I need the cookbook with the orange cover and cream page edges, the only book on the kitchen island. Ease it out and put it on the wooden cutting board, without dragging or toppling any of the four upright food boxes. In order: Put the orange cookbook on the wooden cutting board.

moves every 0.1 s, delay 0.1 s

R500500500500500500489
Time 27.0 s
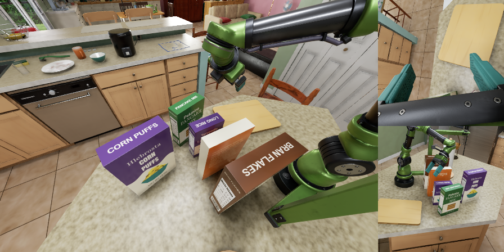C549 R541564360536570562566527430094e593510301

R499500495498500503500
R498500488494500507500
R498500482491500511500
R498500478489500513500
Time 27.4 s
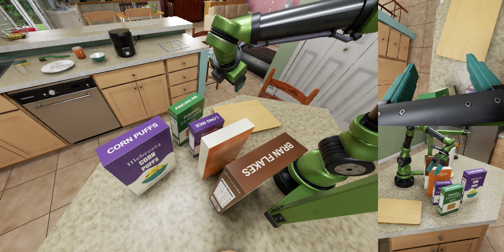C549 R540564356531576558564528428083e595510301

R497500477487499514500
R497500476487500514500
R497499475487500513500
R496499475487500513500
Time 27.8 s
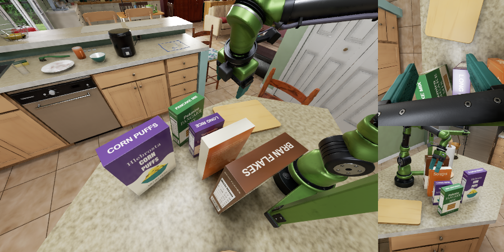C549 R539564346514589543558527424083e603508298

R497499475487500513500
R497499475487501513500
R497499475486501513500
R497500474486500513500
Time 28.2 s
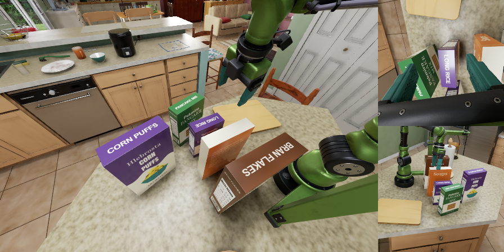C549 R538563335496597525553523418083e611507294

R497500473486500513500
R497499473486500512500
R497499474486500512500
R497500473485501512500
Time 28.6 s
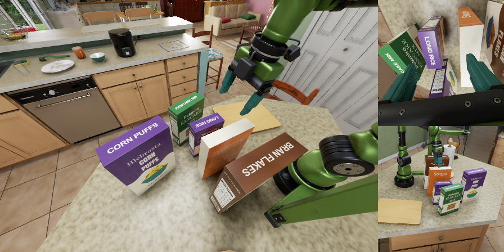C549 R536563324478598504550515414083e619508291

R497500473485501511500
R497500473486500511500
R498500477487500510500
R499501482490500508500
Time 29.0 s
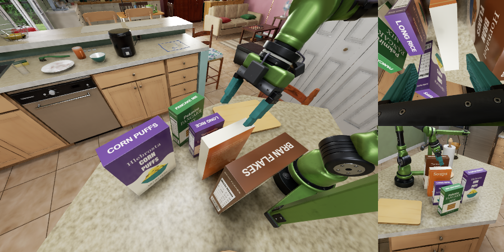C549 R535563313462591484547505412083e626509289

R499501488493500504500
hold
hold
R500502500
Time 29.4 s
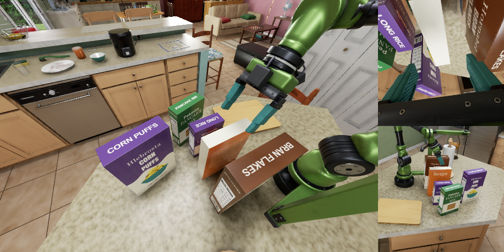C549 R535564308457587477547499412083e629509288

R497516499
R494531498
R493540497
R493541497
